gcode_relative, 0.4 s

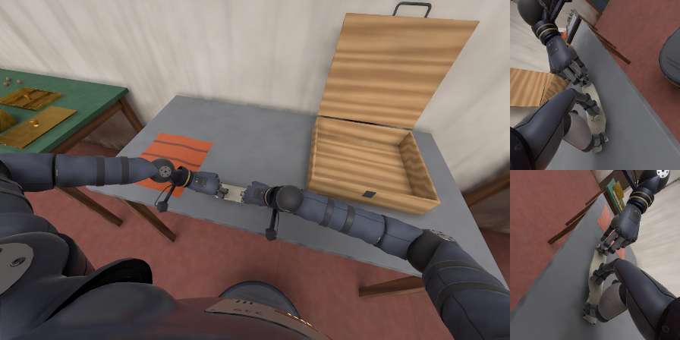R 433 98 836, 33 1 -94, 10 99 5, 41, tips 15 18 124, 24 75 125, 7 75 125, -10 40 66, -22 39 59. L 430 261 834, 34 -1 -94, -9 99 -4, 41, tips 15 -19 124, 23 -74 125, 6 -74 125, -10 -41 64, -22 -40 57. Base. Head 15 52. Camera 123 20 1439, 60 16 -79, 26 -97 0

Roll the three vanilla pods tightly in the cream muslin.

T1 G91 G1 X-15.6 Y12.1 Z27.5 A5.9 B1.7 C-11.0 S40.8
T2 G91 G1 X5.2 Y19.4 Z34.4 A-1.2 B4.8 C9.3 S40.6
T2 M100 (thumb) 0.0 -0.9 0.0
T2 M100 (ring) 0.2 0.1 1.0
T2 M100 (little) -0.2 0.1 1.5
